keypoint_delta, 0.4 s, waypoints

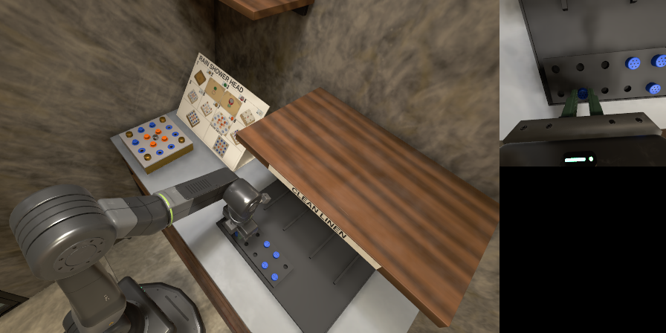R 36 769 311, 0 100 0, 65 0 -76, 19. Base. Camera 803, 8 79 60, 100 -10 0

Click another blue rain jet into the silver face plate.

R499482503512499485487499514 B500500500
